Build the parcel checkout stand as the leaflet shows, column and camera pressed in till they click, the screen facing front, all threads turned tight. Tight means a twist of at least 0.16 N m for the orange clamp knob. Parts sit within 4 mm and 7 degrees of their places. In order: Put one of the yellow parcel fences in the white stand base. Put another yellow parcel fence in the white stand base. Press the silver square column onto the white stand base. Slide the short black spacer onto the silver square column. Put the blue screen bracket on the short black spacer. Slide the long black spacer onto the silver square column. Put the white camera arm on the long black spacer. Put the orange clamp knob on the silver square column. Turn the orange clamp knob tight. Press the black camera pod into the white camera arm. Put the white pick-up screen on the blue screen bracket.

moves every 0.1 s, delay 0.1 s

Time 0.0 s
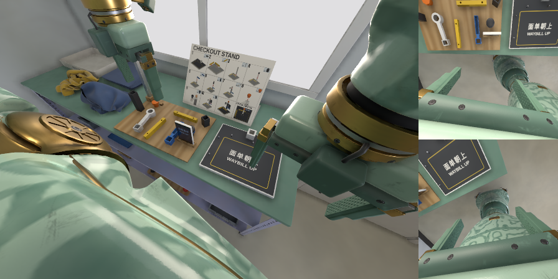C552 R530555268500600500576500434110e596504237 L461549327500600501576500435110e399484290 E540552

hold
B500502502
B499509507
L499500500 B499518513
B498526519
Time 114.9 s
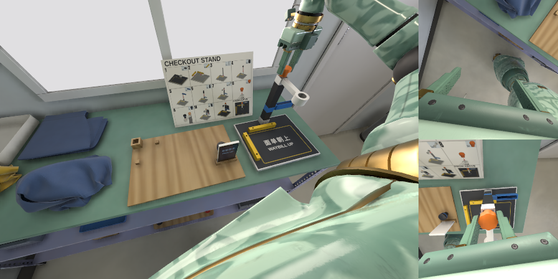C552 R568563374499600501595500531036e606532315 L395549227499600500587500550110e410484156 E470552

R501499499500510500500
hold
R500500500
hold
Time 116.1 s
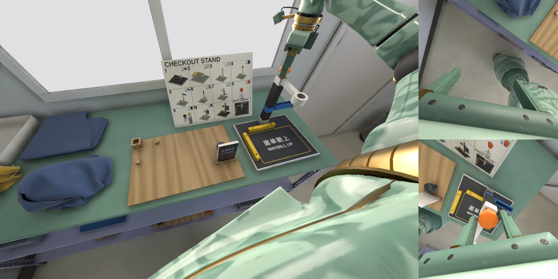C552 R568564374499600501547500588049e606531315 L395550227499600500587500550110e409484156 E470552

R500499500501449500500
R500500500501449500500
R501500499500449499500
R500499499500448499500e500494499 Le500501500
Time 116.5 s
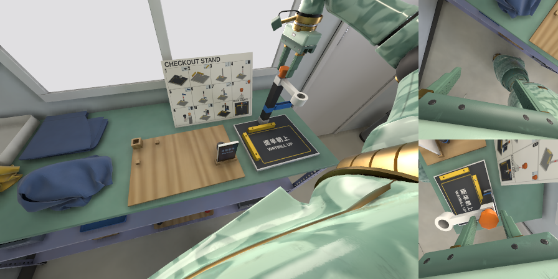C552 R568564375499600501470499595049e606530315 L395550227499600500587500550110e409484156 E470552

R500499500500448500500
R500499500500449500500
R500500500500449500500
R500500500500449500500
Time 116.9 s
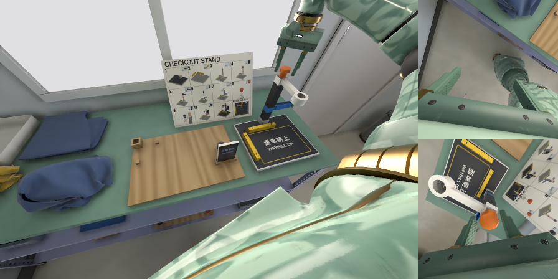C552 R568563374500600501410499544049e606528315 L395550227499600500587500550110e409485156 E470552

R500499500500449500500
R500499499500448500500
R501499499500449500500
R501500500500449500500
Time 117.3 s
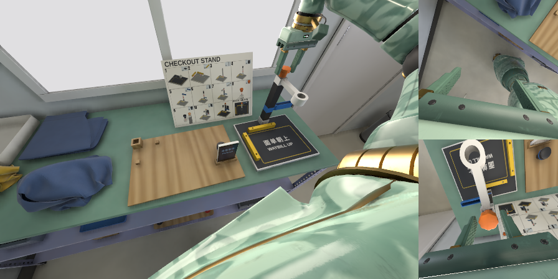C552 R568563374500600501406500467049e606528315 L395550227499600500587500550110e409484156 E470552

R500500500500449500500
R500499500500448500500e500495498
R500499500500448500500
R500499499500449500500
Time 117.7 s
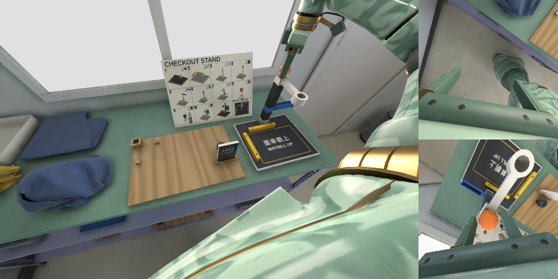C552 R568563375500600501458501409049e606526314 L395550227499600500587500550110e409485156 E470552

R500500499500449500500
R501500500500448500500
R501499500500452500500
R500499500500471500500
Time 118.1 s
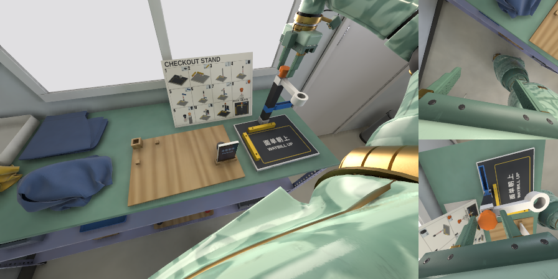C552 R568563375500600502535502406049e607526314 L395550227499600500587500550110e409484156 E470552

hold
R500500500500499500500
R500500499500500500460
R500499499500500500460
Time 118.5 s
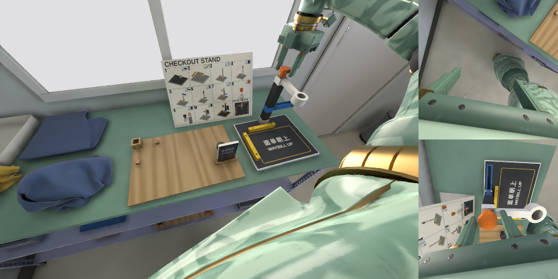C552 R568563375500600502550502414046e607525314 L395550227499600500587500550110e409485156 E470552

R500499499500500500463
hold
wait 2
R501499499500523500500
R501499499500545500500
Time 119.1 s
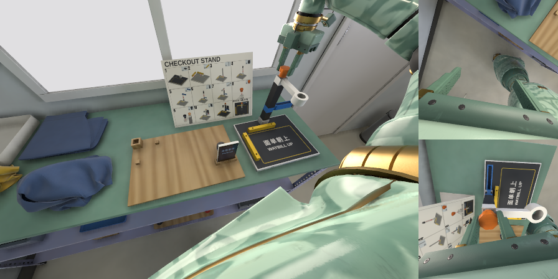C552 R568563375500600502546502411036e607525314 L395550227499600500587500550110e409484156 E470552

R501499499500551500500
R500500499500552500500e499499500
R500500499500552500500
R501500499500551501500
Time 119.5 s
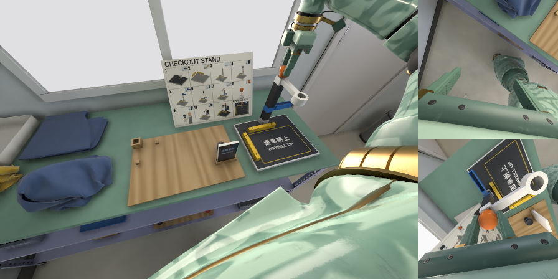C552 R568563375500600501479501402036e606525314 L395550227499600500587500550110e409484156 E470552

R501500499500551501500
R501500499500551500500
R501500499500552500500
R501500499500552500500
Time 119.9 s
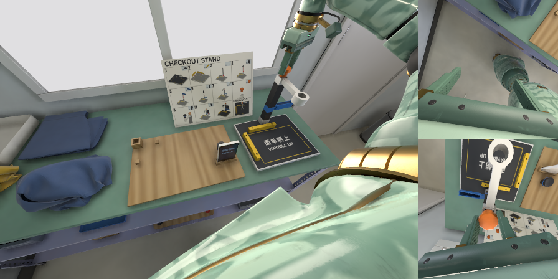C552 R568563374500600501416500446036e607526314 L395549227499600500587500550110e410484156 E470552

R501500500500552500500
R501500500500551500500
R501500499500551500500
R501500499500552500500
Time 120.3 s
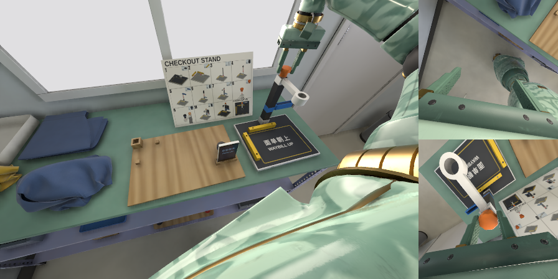C552 R568563374500600501403499523036e607528315 L395549227499600500587500550110e410484156 E470552

R501500499500552500500
R502500499500551500500e500500498
R502500499500551500500
R502500499500552500500
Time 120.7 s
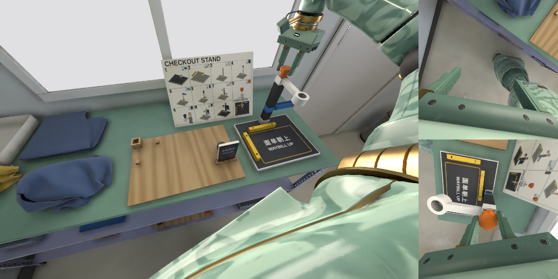C552 R568563374500600501457499590036e607529315 L395549227500600500587500550110e410484156 E470552

R502500499500552500500
R502500499500552500500
R502500499500552500500
R502500498500551500500
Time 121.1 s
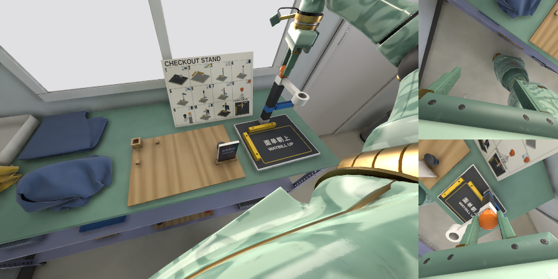C552 R568563374499600501526499597036e606530315 L395549227500600500587500550110e410484156 E470552

R502500498500551500500
R502500498500552500500
R502500498500552500500
R502500498500548500513
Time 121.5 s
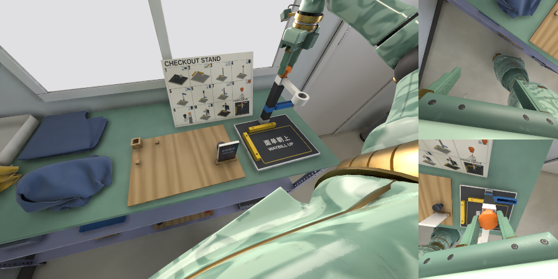C552 R568563374499600501587500549036e606531315 L395549227499600500587500550110e410484156 E470552

R501500498500529499500
R501500498500510499500
hold
hold
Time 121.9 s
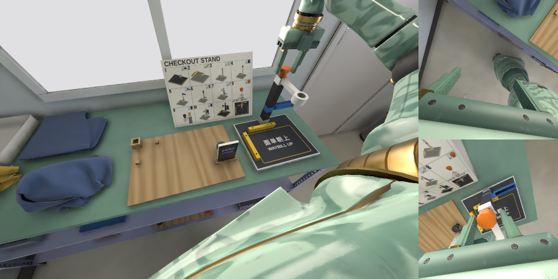C552 R568563374500600501600500505049e606532316 L395549227499600500587500550110e409484156 E470552

R500499500
hold
hold
hold
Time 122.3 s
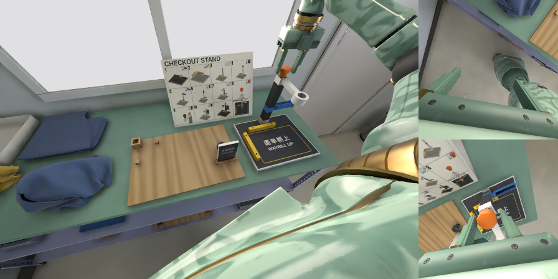C552 R568563374500600501600500505049e606532316 L395549227499600500587500550110e410484156 E470552

hold
hold
R500500500
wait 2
R500500500500478500500e502496499
R500500500500456500500
R500499500500450500500
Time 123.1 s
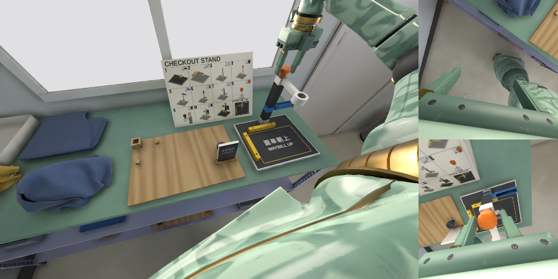C552 R568564375500600501596500528049e606532316 L395550227499600500587500550110e409485156 E470552

R500499500500450500500
R500499500500449500500
R501499499500449500500
R501500499500449500500
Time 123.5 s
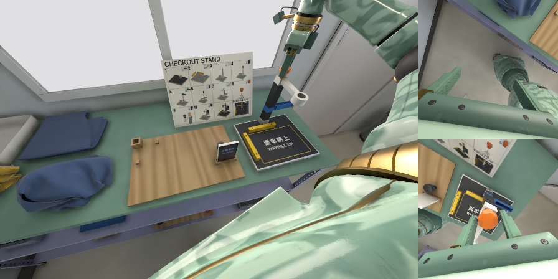C552 R568564375499600501548499588049e606531315 L395550227499600500587500550110e409484156 E470552

R500500500500450500500
R500499500500450500500
R500499500500449500500
R500500500500449500500
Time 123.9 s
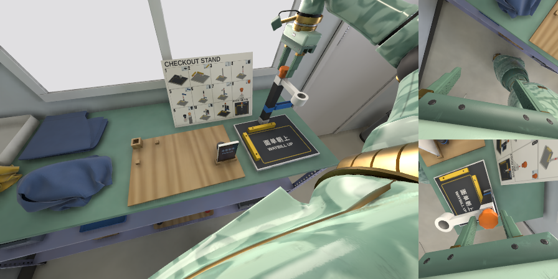C552 R568564375499600501472499596049e606530315 L395550227499600500587500550110e409484156 E470552

R500499500500450500500e501494499 Le500501500
R500499499501450499500
R500499499501450500500
R500500500500450500500
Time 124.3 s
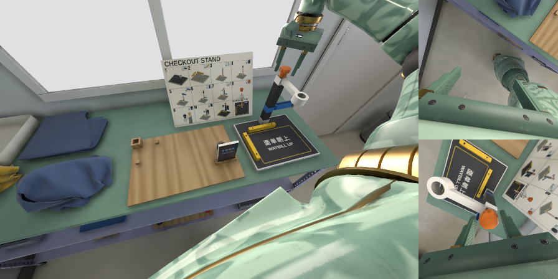C552 R568563374500600502412499548049e606528315 L395550227499600500587500550110e409485156 E470552

R501500500500449500500
R500499500500449500500
R500499500500450500500
R500500500500450500500
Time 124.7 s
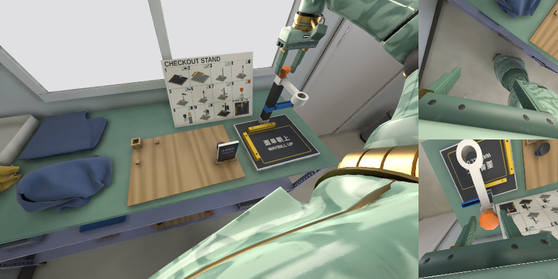C552 R568563375499600501404500472049e606527314 L395550227499600500587500550110e409485156 E470552

R500500500500449500500
R500499499500449500500
R500499499500450500500
R501499500500450500500e500495498
